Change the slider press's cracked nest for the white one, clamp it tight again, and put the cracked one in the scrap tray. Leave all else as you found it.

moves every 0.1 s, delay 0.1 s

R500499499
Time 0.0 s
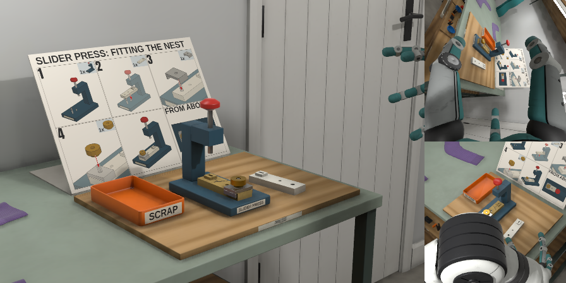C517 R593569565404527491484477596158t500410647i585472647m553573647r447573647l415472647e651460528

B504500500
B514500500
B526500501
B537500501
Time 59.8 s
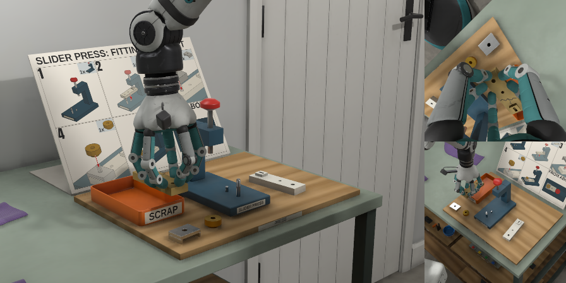C517 R481598524510599488436515575040t500477642i522493642m523519644r476520644l477492643e548471500

R481497515494500495500m484493494
R488498511496500497500
R495498505
Rm483493493
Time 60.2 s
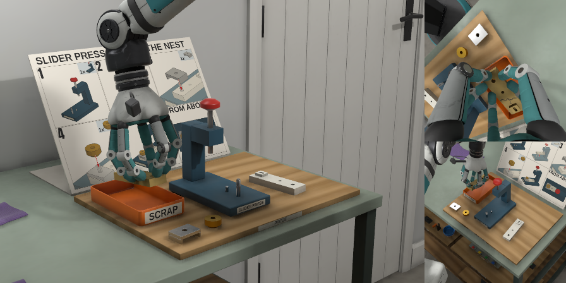C517 R472597530518596479438527573040t500477642i522493642m523519644r476520644l477492643e543488505

Ri489502495
Rl511502495
R501501501r517492493
R501505502499500500500
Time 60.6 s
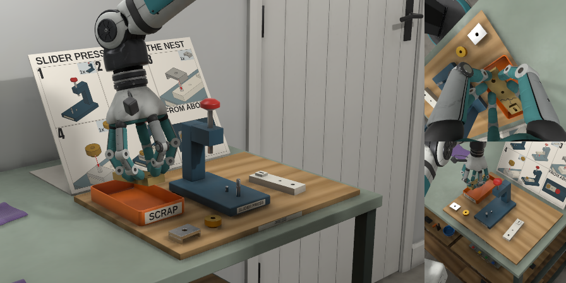C517 R472597530518596479438528573040t500477642i522493642m523519644r476520644l477492643e543489505

R502510502
R502514502499500499500
R501514502
R502513501499500500500i489501494m483494493
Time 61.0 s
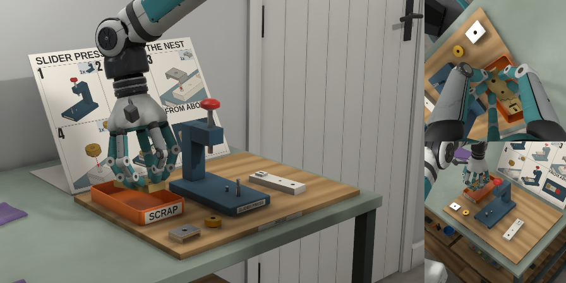C517 R472601531519596478438529573040t500477642i522493642m523519644r477520644l477492643e542493506

R501509500t500502499i493501497m490496496r509494496l507501497
R502504500t500501500i499500500m498499500r502499500l501500500
Rt500499500i501500500m500501500r500501500l499500500
Rm500501500r500501500
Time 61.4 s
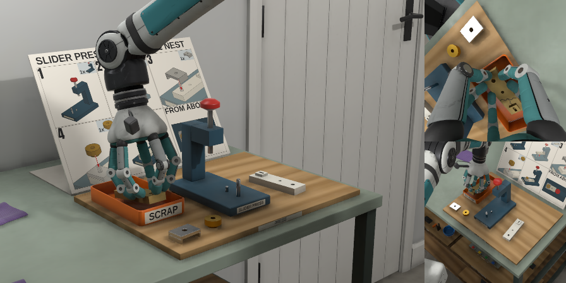C517 R472606531519595477438530573040t500477642i522493642m523519644r476520645l477492643e541497507

Rt500498500i502500500m500501500r500501500l498500500
Rt500498500i502499500r500501499l498499500
R501499500t500493502i508497502m501505501r499505501l493498502
Rt500487503i513496503m502511501r498510501l487496503
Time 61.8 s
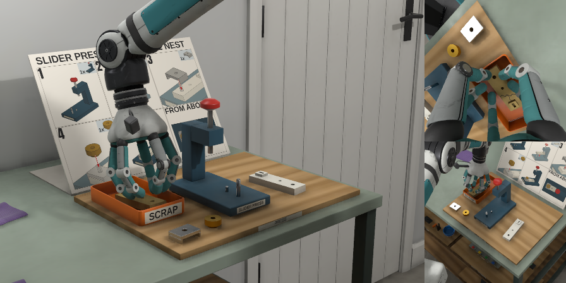C517 R472606531519595477438530573043t500475642i523492643m524521645r475521645l476492643e542497507

Rt500483504i517495503m504514501r497514502l484495503
Rt500484503i516495502m504514501r496513501l484495502
Rt500489502r498509501
Rt500494501i507498501l493498501
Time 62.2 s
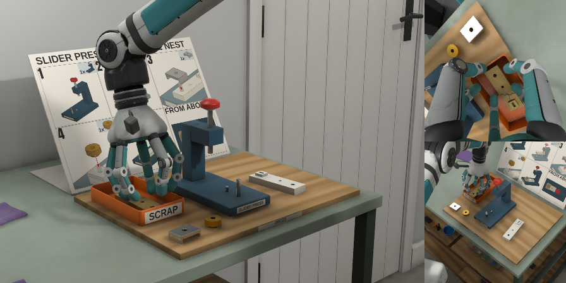C517 R472606531519595477438530573069t500459646i538488646m527533646r473534646l461487646e542497507

Rt500497500
hold
Rt500499500
hold
Rm500501500
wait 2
R501491500507498497500
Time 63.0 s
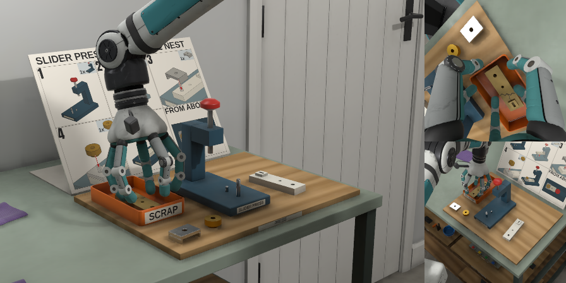C517 R472606531519595477438530573079t500452647i545486646m528538646r472538647l455485647e542497507

R501484499513496496500t500498500i502499500m501501500r499502500l498499500
R504482494511498502500t500496500i504498500m502503500r497504500l496499500
R509485491505501510500
R513488489502502516500i503499500l497499500
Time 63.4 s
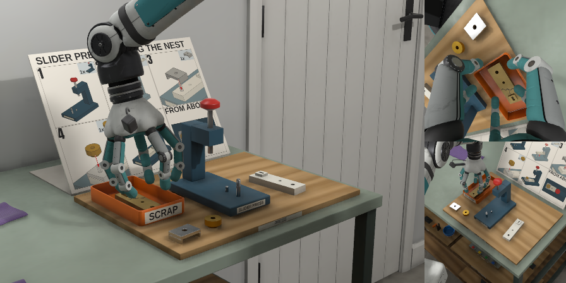C517 R473601530521597489436522574082t500451647i546485646m529539646r471539647l454485647e541489502

R515492488502502518500
R515495487505501517500
R515496486509501516500
R517497485510501516500
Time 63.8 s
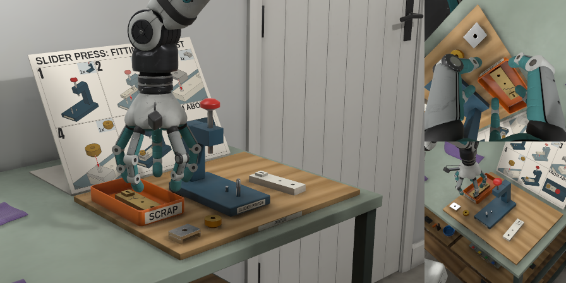C517 R477598525497600495435502576087t500448647i549484646m530541646r469542647l451484647e550468499

R520496486511501516500
R523495487509500516500
R526495486507499517500
R532496487506500518500
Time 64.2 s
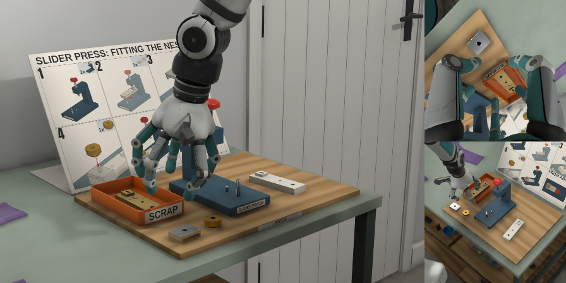C517 R484597519474596510438476575087t500448647i549484646m530541646r469542647l451484647e557454492

R539495489506500518500
R546494493507500516500
R550494498507501514500
R551495508507502508500
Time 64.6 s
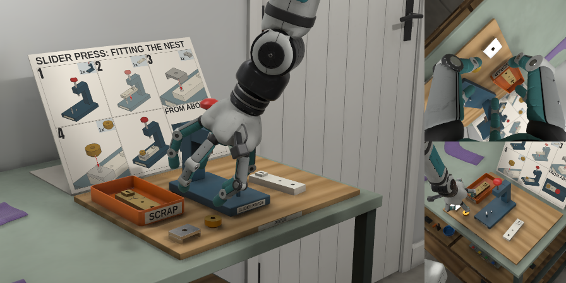C517 R499595514451585519447454571087t500448647i549484646m530541646r469542647l451484647e565446490

R550497519506502502500
R546498528505502496500
R543499533503502491500
R538501538501502488500
